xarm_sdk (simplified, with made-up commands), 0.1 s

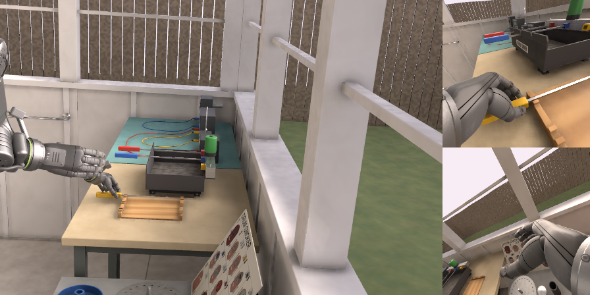R 462 -284 397, 24 91 -34, 97 -26 0, 64, tips 13 1 105, 18 78 106, 3 78 105, -10 78 102, -23 79 90. L 428 401 26, 55 1 -84, 1 -100 0, 11, tips 13 -25 104, 19 -49 105, 4 -49 105, -8 -34 52, -17 -34 47. Base. Camera 695 -1350 753, 6 96 -29, 100 -4 7
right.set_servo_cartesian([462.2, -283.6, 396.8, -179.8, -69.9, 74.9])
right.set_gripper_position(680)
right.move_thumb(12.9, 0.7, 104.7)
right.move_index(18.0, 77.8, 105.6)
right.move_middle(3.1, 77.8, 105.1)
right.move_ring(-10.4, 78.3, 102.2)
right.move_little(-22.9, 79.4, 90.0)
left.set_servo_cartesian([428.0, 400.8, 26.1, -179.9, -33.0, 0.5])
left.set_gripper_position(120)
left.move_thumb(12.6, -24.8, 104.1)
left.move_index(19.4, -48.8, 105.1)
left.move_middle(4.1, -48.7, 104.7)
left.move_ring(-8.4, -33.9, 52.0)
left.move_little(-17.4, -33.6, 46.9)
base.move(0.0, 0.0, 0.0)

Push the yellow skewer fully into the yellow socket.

right.set_servo_cartesian([462.2, -283.7, 396.8, -179.8, -69.9, 74.9])
right.set_gripper_position(682)
right.move_thumb(12.9, 0.6, 104.7)
right.move_index(18.0, 77.3, 105.6)
right.move_middle(3.1, 77.3, 105.1)
right.move_ring(-10.4, 77.9, 102.2)
right.move_little(-22.8, 79.6, 90.4)
left.set_servo_cartesian([428.0, 400.9, 26.0, -179.9, -33.0, 0.5])
left.set_gripper_position(0)
left.move_thumb(15.7, -49.8, 94.0)
left.move_index(17.3, -36.5, 100.1)
left.move_middle(4.2, -36.9, 98.5)
left.move_ring(-8.3, -34.0, 49.2)
left.move_little(-17.5, -33.8, 44.2)
